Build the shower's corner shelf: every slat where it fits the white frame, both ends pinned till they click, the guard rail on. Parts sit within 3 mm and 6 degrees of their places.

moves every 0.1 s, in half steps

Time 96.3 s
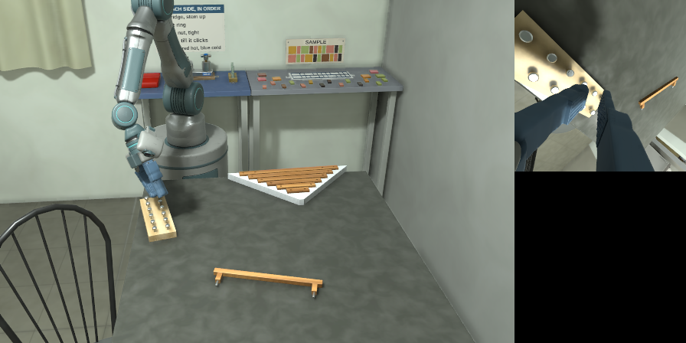C528 R426689562541584464564445446019e417564646

B500486506
B500493503
hold
hold
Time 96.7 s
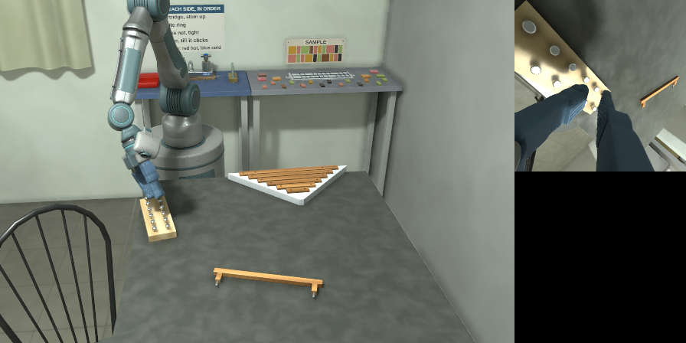C528 R424689561541584464564445446019e414564644

hold
hold
R501500497501496502500
R500502491503492505500
R501504479506484508500
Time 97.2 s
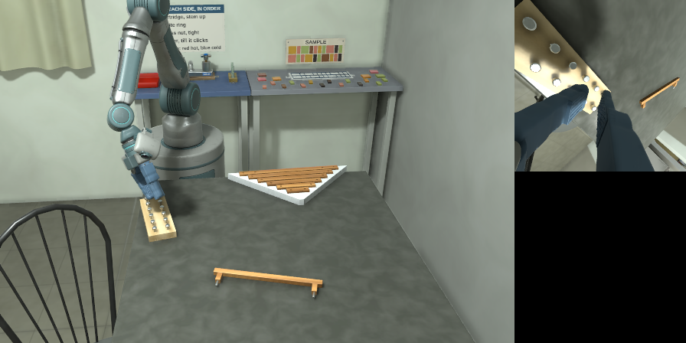C528 R424690560541585466566447448019e414564643

R501508470508478512500
R500514460511470517500
R497518454510466520500
R498520452511466521500
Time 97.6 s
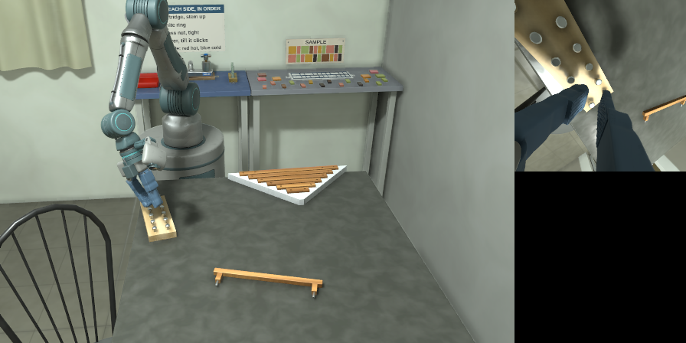C528 R424692552537591480580458458019e414570633

R498522452508466521500
R498522456505468520500
R496520462505472518500
R498512474502480513500
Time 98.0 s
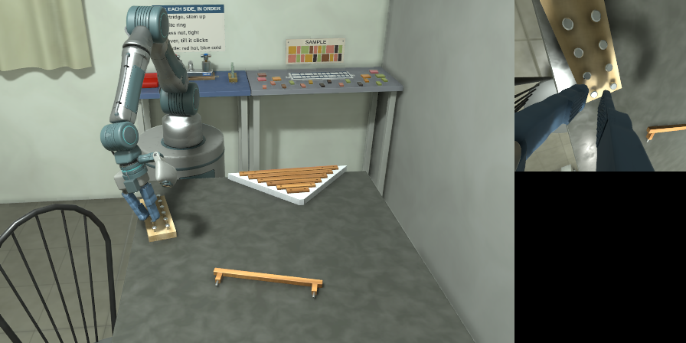C528 R424697542527596492593471476019e416577622

R501508484502488508500
hold
R502500499
hold
hold
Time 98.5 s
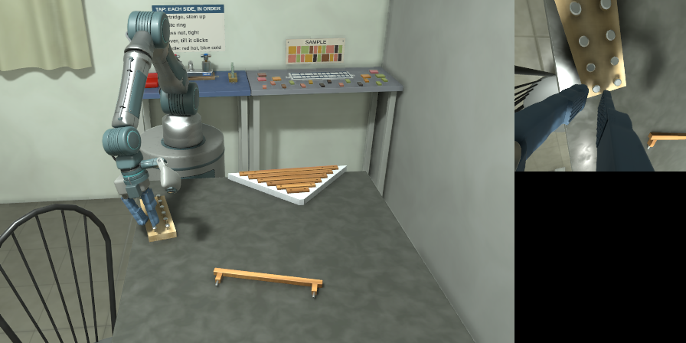C528 R424699540524597495595475480019e417579619

R503504501
R505514502
R507528501
R505536502498500501500
